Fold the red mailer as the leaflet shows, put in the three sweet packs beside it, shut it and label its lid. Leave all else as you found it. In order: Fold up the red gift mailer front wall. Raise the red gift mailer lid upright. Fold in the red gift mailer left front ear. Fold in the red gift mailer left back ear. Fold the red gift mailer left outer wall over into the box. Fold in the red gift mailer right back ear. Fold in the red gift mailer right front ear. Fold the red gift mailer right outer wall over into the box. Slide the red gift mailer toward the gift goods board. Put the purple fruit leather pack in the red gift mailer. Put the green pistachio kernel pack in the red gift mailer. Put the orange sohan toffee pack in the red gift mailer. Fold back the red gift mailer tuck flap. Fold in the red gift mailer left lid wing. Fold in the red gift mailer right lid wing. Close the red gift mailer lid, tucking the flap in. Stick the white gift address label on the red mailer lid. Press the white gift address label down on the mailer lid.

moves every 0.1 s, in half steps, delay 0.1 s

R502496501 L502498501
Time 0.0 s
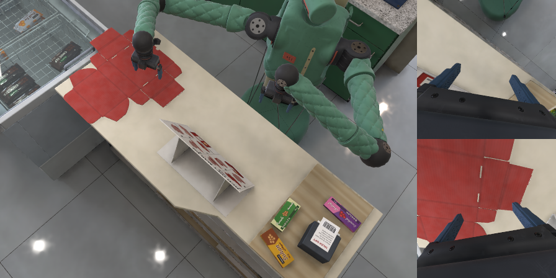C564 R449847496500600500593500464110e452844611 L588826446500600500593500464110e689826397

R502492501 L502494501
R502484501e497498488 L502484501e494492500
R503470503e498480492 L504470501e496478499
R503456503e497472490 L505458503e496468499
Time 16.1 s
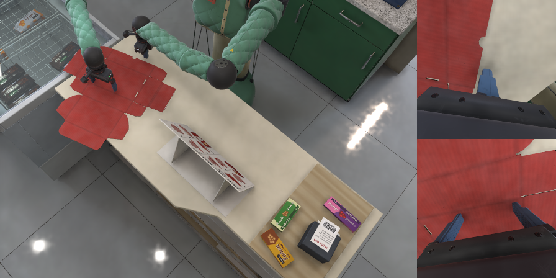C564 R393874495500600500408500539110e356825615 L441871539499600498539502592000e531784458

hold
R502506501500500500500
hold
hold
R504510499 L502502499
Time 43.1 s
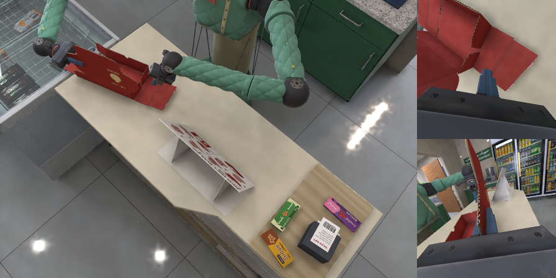C564 R379833497591496459459503409003e353820644 L462850483454587517587548490000e610792442

R496502516498500492500e501506496 L593536470534484520500
R491502515496500491500 L581552471533480522500
R493504514496500491500 L554562478526484520500
R495506512498500492500 L520574491516490514500e535558514
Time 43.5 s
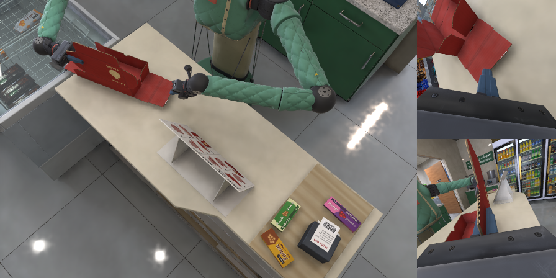C564 R378832500591493459459502409003e354820646 L479860477439574529579560512000e637809448

R494508508498500492500 L484564508506494507500e487540497
L459540519e451524486
R499510504501500496500 L458516521500500500500e448514484
R507514502502502501500 L475500515e466508490
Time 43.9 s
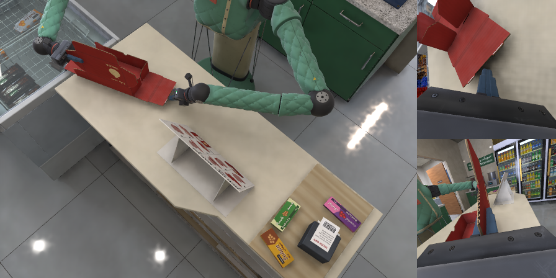C564 R378832500591493460460502408003e354820645 L473871479436571529577562516000e632814447

R512514499503502503500 L489490507e482500494
R516514498503500505500 L497484503
R514512498503500505500 L495472503
R512514499 L487454507
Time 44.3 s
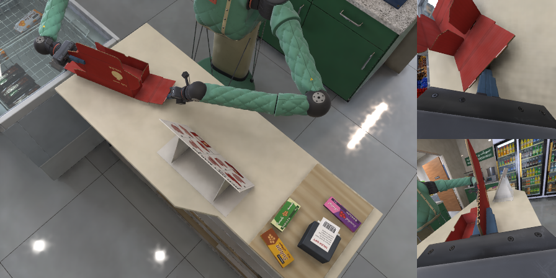C564 R381833499591498459459501409003e354819646 L471868480436571529577562516000e630813446

R508514500502502501500 L478442512500500500510
L469438516
Re500508492 L460440521501500502540e451472488
R504512501504500501500 L452446523
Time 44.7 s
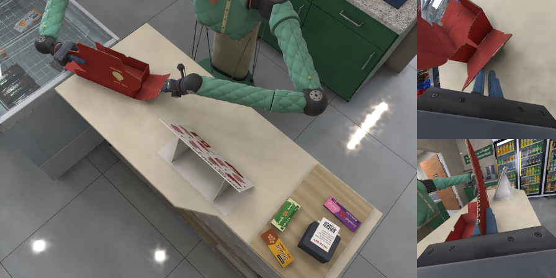C564 R381833499591499459459500409003e353819646 L464855483436571530576563516031e623807444

L446460524501500504539
L443474527503500505500
L444488529503500505524
L445498529502500506500
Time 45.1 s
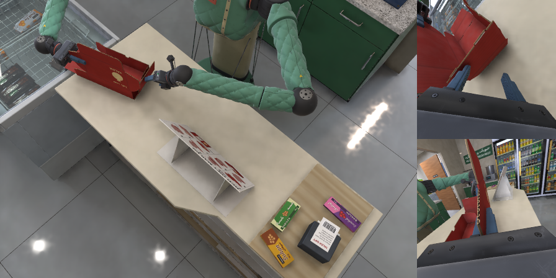C564 R381833499591499459459501409003e353819646 L452850489434568531575564517085e610805442

L445506527501500504511e434504492
L449512526e434502494
L455516524499500498503e433506497
L458522521497500497500
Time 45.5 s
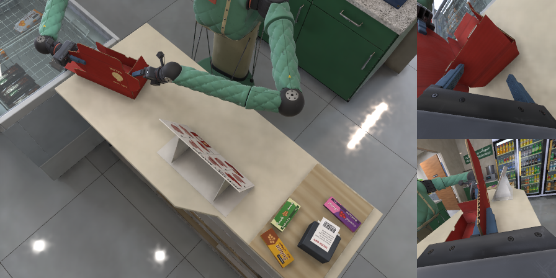C564 R381833499591499459459501409003e353819646 L441852494433567531574565518099e600805441

L465528517492502492500
L474534513486506487500
L486540510481512482485
L493542506475518475500
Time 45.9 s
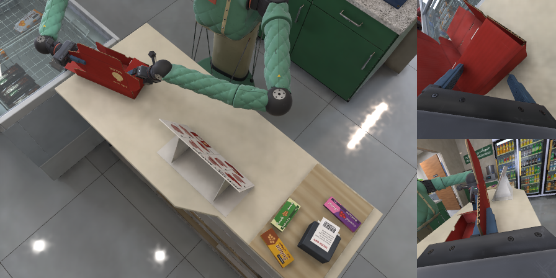C564 R381833499591499459459501409003e353819646 L434860497441576527580559509099e585803441

L501538502470524471467
L506534500467528467500
L508528500466530465477e415450516
L510526499468532463500e410446521
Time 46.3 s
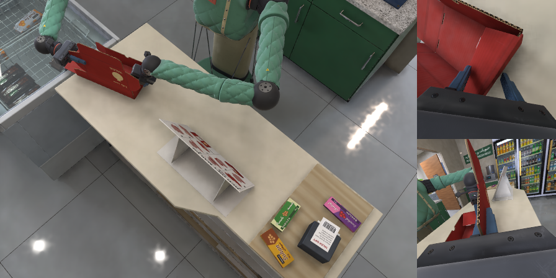C564 R381833499591499459459501409003e353818646 L434867497464592517590539480050e570794443

L509520496464528464490
L513514495458520467485
L513504495447512481481
L514494492437502496500
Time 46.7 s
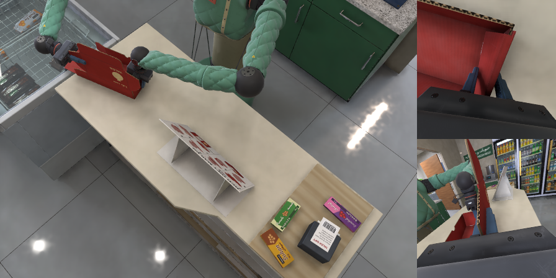C564 R381833499591499459459501409003e353818646 L436870496486599496591511460028e556783448

L514490492438498508490
L515492494448500514490
L513496495464500513490
R504512501 L509500494479500507500
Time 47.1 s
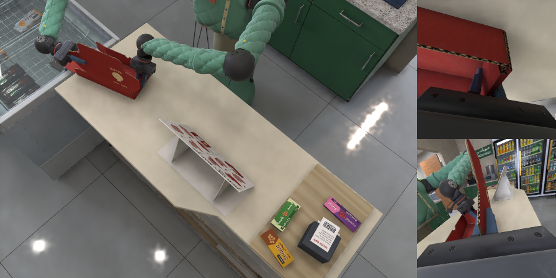C564 R381833499591500459459501409003e353818645 L438869495479587456591501459014e545767456

L505504497490500503500
hold
hold
L506504498499500498494
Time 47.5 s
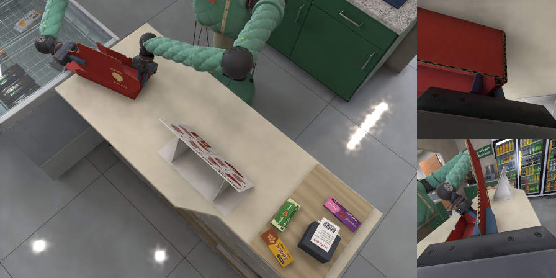C564 R381833499591500459459501409003e353818646 L438869495477585452591501458014e543766457

hold
R504512501 L502504499
R503512495510498497500 L502506499
R499510488519498493500 L502510499
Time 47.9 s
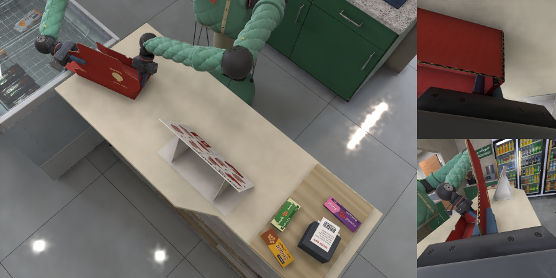C564 R381833498591500459459503409003e353818645 L438869494478585452591500458009e543766457

R494510477530498488500 L502518499
R492508471535500485500 L502524499
R494506477532500488500 L504528499
R498502484523498492500 L504526499
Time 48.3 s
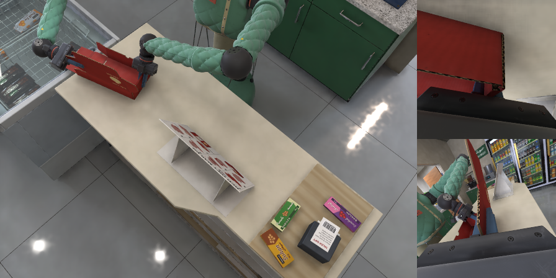C564 R378834493591500458460526412003e353818639 L438871494478585452591500458010e543767457

R506498500502498499500 L504528499
R512494513486500508500
R513494519482500509500 L501520498
R511494518484498508500 L501514498
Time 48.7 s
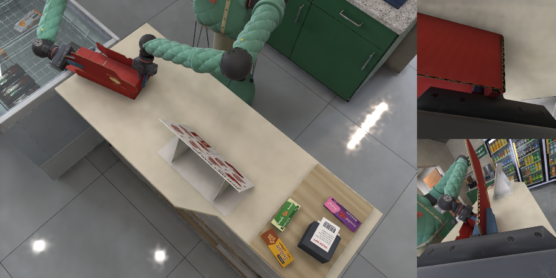C564 R379833495591500458459518411003e353819641 L438871495479586453591499458009e543768456

R508496508491498504500 L501506498e488506503
R507496502497498503524 L501500498497500503517
hold
hold
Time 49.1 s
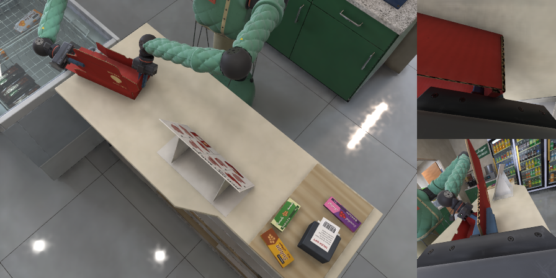C564 R380833496591500459459513410003e353819642 L438871494479586453591499459017e543767457

R505496503
hold
hold
L504502499
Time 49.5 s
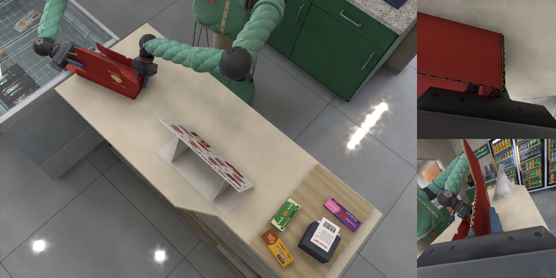C564 R380833496591500459459513410025e353819643 L438871494478585452591500458026e543766457

hold
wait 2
L502502499
hold
R502498501
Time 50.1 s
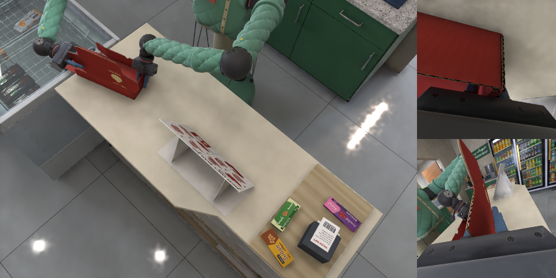C564 R380833496591500459459514410027e353818642 L438871494478585452591500458026e543766457

hold
R502498501
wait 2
R486496516496502501500 L504498501
R470496528493502504500 L504492501
R467496531491502504500e500498508 L503488503
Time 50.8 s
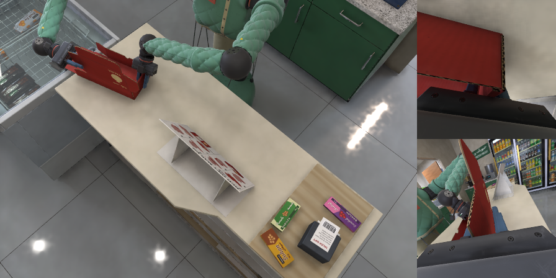C564 R377833498591500458459512410027e354819646 L438871494478585452591500458026e543766457

R474496525493500504500 L503486505498500501474
R471496524496500501500
R466496521498500501500
R443498527497500503500 L504500499
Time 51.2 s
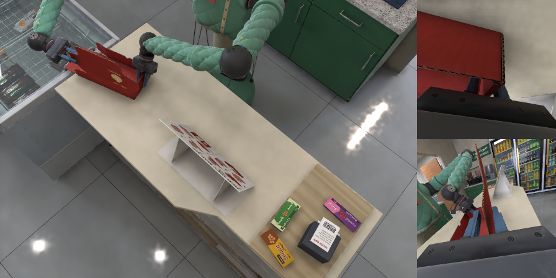C564 R371833503591500458458507409027e354818648 L438869495478585451591499458026e543765457

R426502534492498508474
R438512533479492524500e499502480 L502500501
R462522522467488540500e496498470
R482526511457486548500
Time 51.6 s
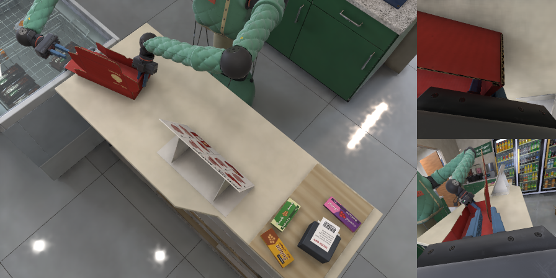C564 R357835510592507461461491408000e354817649 L438869495478585451591499458009e543765457

R489530507452486554500
R491530504451486556500
R489532505451484556500
R489530505452484556500e501500496
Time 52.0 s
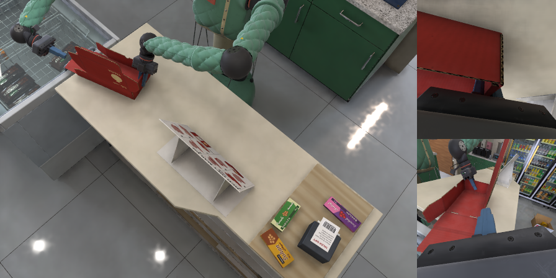C564 R353842511588530464483448416000e354817649 L438869495478585451591500458009e543766457

R488530503452486554500e501498504
R490522503464488543500e500498500
R493516504473492532500
R498504501486496516500
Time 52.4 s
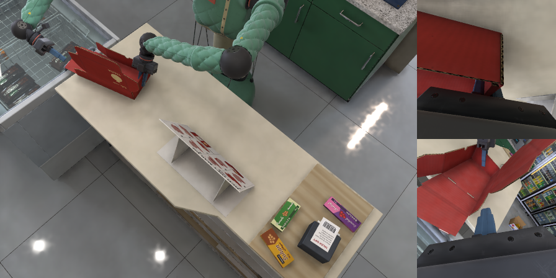C564 R350849512578548460514424437000e354816653 L438869495478585451591499458009e543765457

hold
R504496499501500502500
R502496501
hold
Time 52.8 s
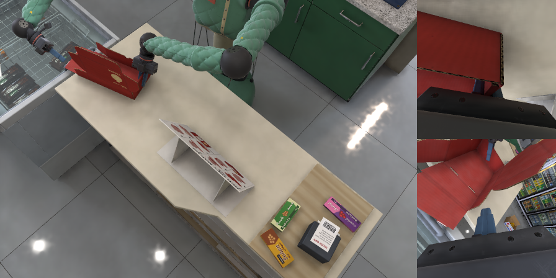C564 R350850512576550459519422440000e354816653 L438869495478585451591500458009e543765457

hold
hold
R507516488502500506500
R512540474504502514500
R524556465506502517500
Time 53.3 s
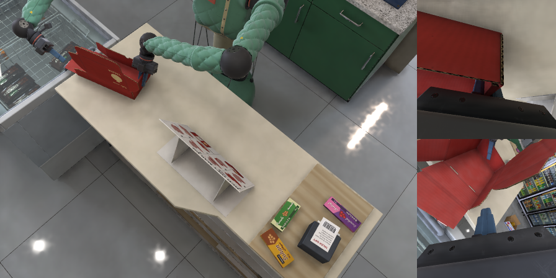C564 R350853510575553459521423439000e354817651 L438869495478585451591500458009e543765457

R537562466506502517500
R550550477505502511500
R555532496502502506500
R548514525497506505500
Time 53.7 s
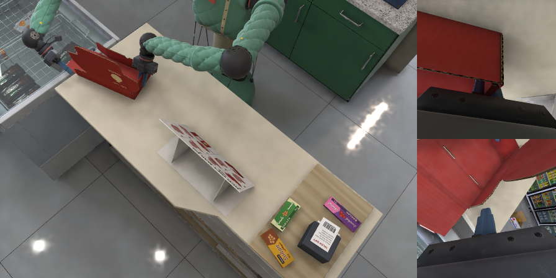C564 R358865504569561461527428436000e354819649 L438869495478585451591499458009e543765457

R541504547493510506500e506494554
R540496552493512512500e508486562
R547498546492514519500e509486560
R554502532492510531500e508486547
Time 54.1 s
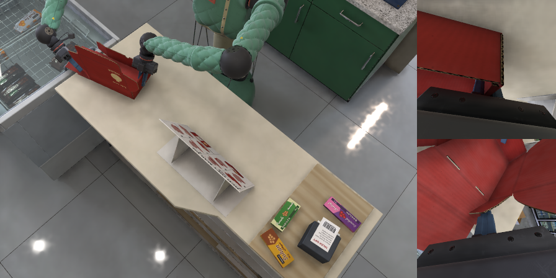C564 R368866513561564453528428437000e356816665 L438869495478585452590499457009e543765457

R556502518491504546500
R555500504493492562500
R548500496496482571500 L502498499500498500500
R544500486501474574500
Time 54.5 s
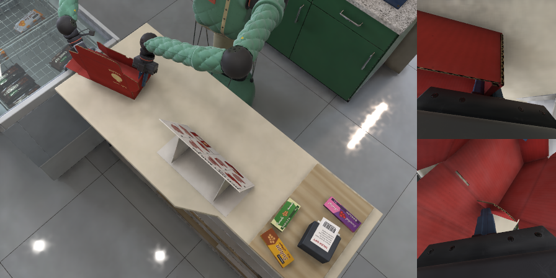C564 R379867516533579449554440442000e357812669 L439869495478585452591500458009e543765457

R542500479505470573500
R537502468509474568500e484496407
R534502456510478563500
R524500450509486549500
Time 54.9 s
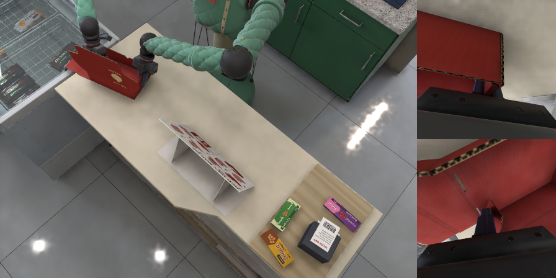C564 R386868511502589455584474453000e354811658 L439869495478585451591500458009e543765457

R517502452506494531500
R507500471504500515500
R504498491502500506500
hold
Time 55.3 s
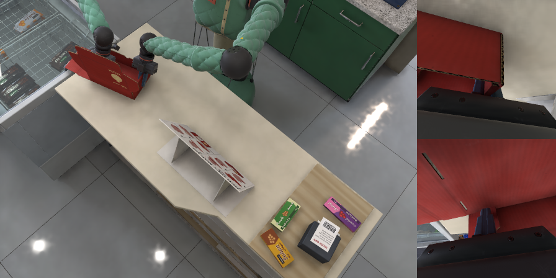C564 R390869502481589459591500458000e353812641 L438869495478585451591500458009e543765457

L502498501
hold
R503496497
R503492497
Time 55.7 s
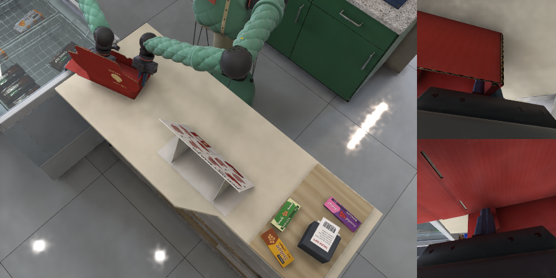C564 R390869502481589459591500458000e353812641 L438869495478585452591500458009e543766457

R499472513498500492500
R494446534498502484500
R486424549497506472500
R479412555496510460500
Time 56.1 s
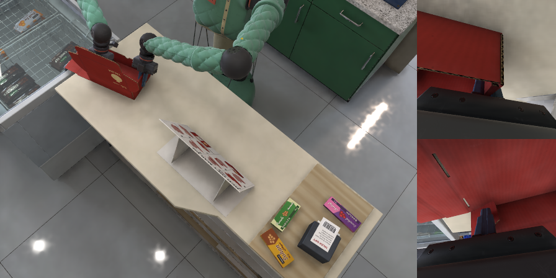C564 R389862506488590458590492457000e353809651 L438869495478585451591500458009e543765457

R475428571506508461500
R472454592519502468500
R476476605522498474500
R480490613519498478500
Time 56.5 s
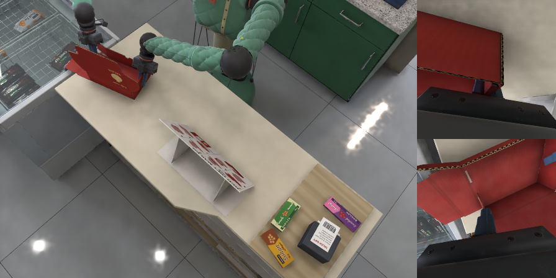C564 R383849523510593464583472452000e357806669 L438869495478585452591500458009e543766457

R487496617514502482500
R497502615504506483500
R521510596500508485500
R544518573499506488500
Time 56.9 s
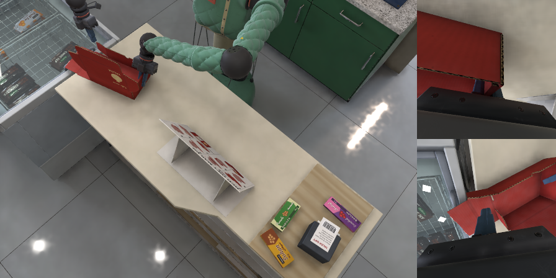C564 R380849545521593470578465448000e362806687 L438869495478585452591500458009e543766457

R541540537500504492500
R522568505
R502570483
R486552471
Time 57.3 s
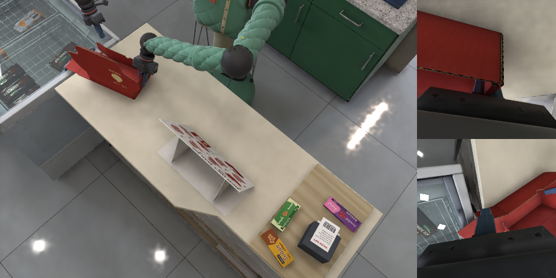C564 R387861553526591469574461446000e366807695 L439869495478585452591500458009e543766457

R473526461503498497500
R468506455509496496500e469506428
R476496446514492496500e464504410
R490494438518490497500
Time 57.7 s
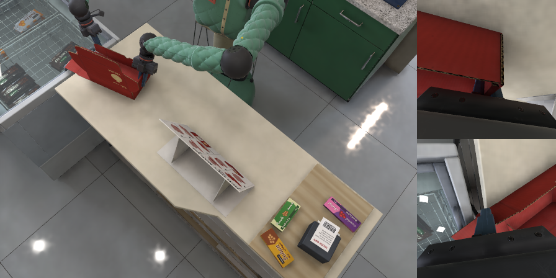C564 R381866545529592474574461446000e361808682 L438869495478585451591500458009e543765457

R506496436518488499500
R520498441519486503500
R534500450519484510500
R547500457517480516500
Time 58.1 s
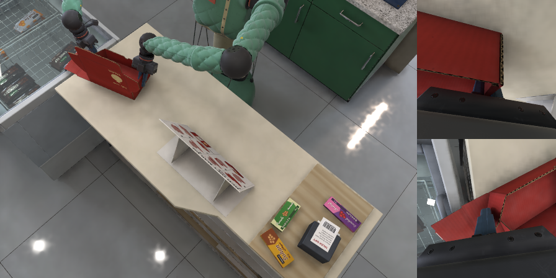C564 R382867532531595491580469448000e355809660 L438869495479585451591500459009e543765457

R556502471514480523500e488496406
R562504484515484525500
R564502500513488526500
R562504515512494522500
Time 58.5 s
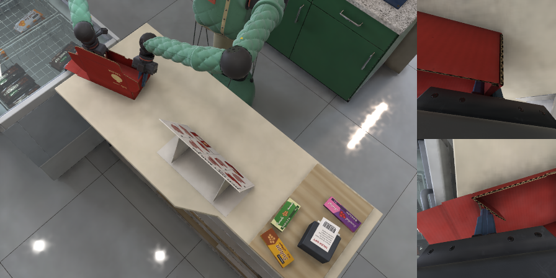C564 R392868526517598504589486456000e353808646 L438869495478585451591499458009e543765457

R549502520508500516500
R531500517504500507500
R508486506
R488466495499500496500
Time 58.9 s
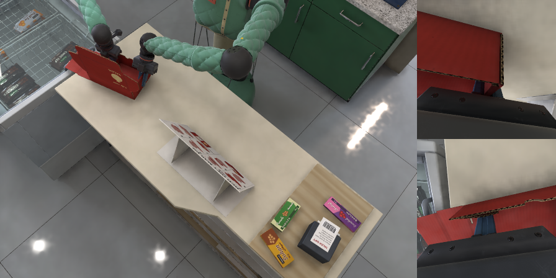C564 R402869529505599511591500458000e353808640 L438869495478585452590500457009e543765457

R470438487495502489500
R458418488489504482500e500482525
R459418494489504482500e501482529 Le492508500
R468434498490502486500e502488522
